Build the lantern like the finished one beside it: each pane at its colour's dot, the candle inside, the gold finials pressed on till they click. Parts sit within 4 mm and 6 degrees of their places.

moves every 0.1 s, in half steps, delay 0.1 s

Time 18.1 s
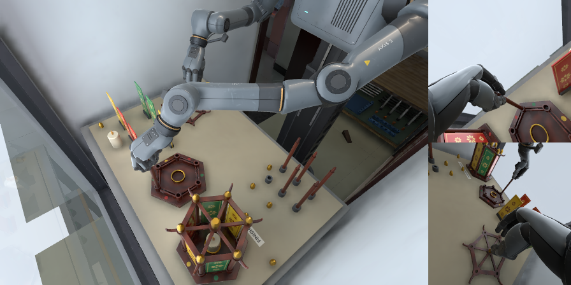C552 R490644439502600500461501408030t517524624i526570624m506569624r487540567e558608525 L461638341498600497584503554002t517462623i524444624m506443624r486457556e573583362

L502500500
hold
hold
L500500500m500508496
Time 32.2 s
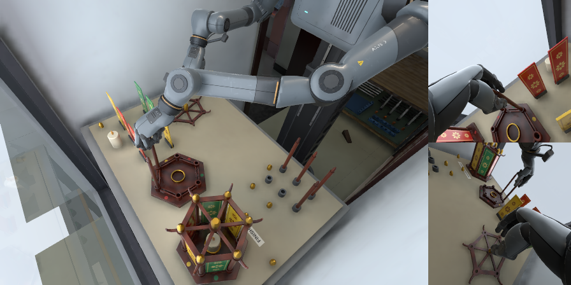C552 R490644439502600500461501408030t517524624i526570624m506569624r487540567e558608525 L460638360495600499584505555013t517468624i525438625m506439625r487458563e573586366

Lr500501503
hold
hold
R500496500 L500496500
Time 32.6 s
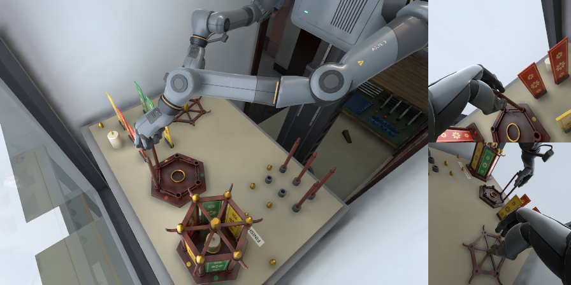C552 R490644439502600500461501408030t517524624i526570624m506569624r487540567e558608525 L460638360495600499584505555014t517468623i525438625m506438624r487460566e573586366

R500484500e500484500 L500486500e500484498
R500468500e500468500 L500470500e500466498
R502456500e500458500 L502456500e500458498
R502448500e498456500 L502448500e501458496
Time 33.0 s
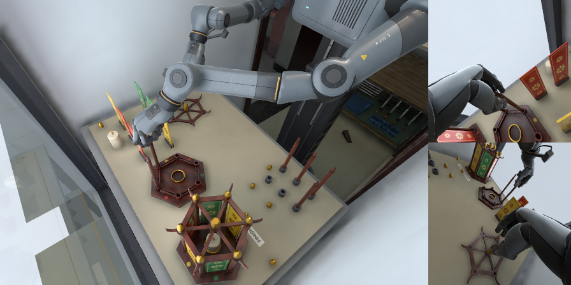C552 R490639439502600500461501408030t517524624i526570624m506569624r487540567e558604525 L459633360495600499584505554014t517468623i525438625m506438624r487460566e573583365

R500452500e498458500 L502452500e500458498
R500458500e500458500 L500458500e500458500
R500460500e500458500 L500460500e500460500
R500460500e500460500 L500460500e500460500
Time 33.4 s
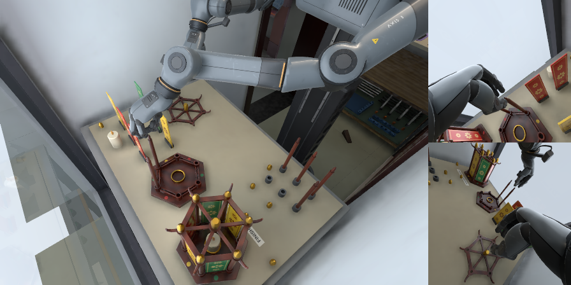C552 R490629439502600500461501408030t517524624i526570624m506569624r487540567e557595525 L460623360494600499584505555014t517468623i525438625m506438624r487460566e574573365

R500462500e500460500 L502462500e500460500
R500462500e502460500 L502462500e500460500
R500470500e504460499 L500470500e501460504
R500484500e504474499 L500484498e499474504
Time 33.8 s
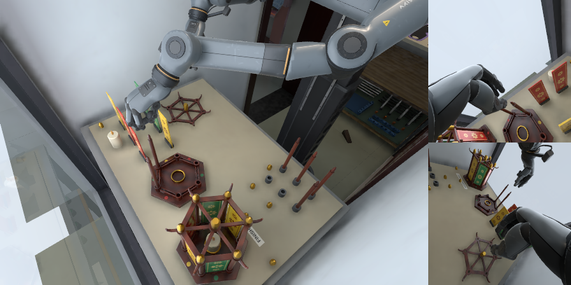C552 R490620439502600500461501408030t517524624i526570624m506569624r487540567e557586525 L460614360494600499584505555014t517468623i525438625m506438624r487460566e574564365

L500496500
R500500500
hold
hold
